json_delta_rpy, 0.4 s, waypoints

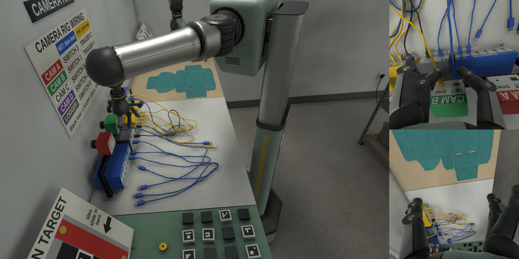R 516 -276 337, 0 1 -100, -91 -42 0, 126, tips 0 -76 145, 23 102 129, 0 74 147, -23 102 129. L 452 348 179, 1 -1 -100, -29 96 -1, 11, tips 0 15 144, 23 -84 143, 0 -13 146, -23 -78 145. Base. Camera -209 936 791, 38 -69 -62, -90 -44 -5

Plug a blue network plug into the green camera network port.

{"right": {"position": {"x": 0.1, "y": -0.1, "z": 0.0}, "thumb": {"thumb_x": 0.0, "thumb_y": 0.1, "thumb_z": 0.1}, "index": {"index_x": 0.0, "index_y": 0.1, "index_z": -0.1}, "middle": {"middle_x": 0.0, "middle_y": -0.1, "middle_z": 0.1}, "ring": {"ring_x": 0.0, "ring_y": 0.2, "ring_z": -0.2}}, "left": {"position": {"x": 8.3, "y": 5.0, "z": 0.3}, "rotation": {"roll": 0.0, "pitch": 0.4, "yaw": -0.1}, "grip": 0.00, "thumb": {"thumb_x": 0.0, "thumb_y": -13.9, "thumb_z": -5.7}, "index": {"index_x": 0.0, "index_y": -4.6, "index_z": -3.2}, "middle": {"middle_x": 0.0, "middle_y": 21.0, "middle_z": -10.0}, "ring": {"ring_x": 0.0, "ring_y": 0.1, "ring_z": 0.1}}, "base": {"forward": -0.1, "left": 0.0, "turn_left": 0.0}}
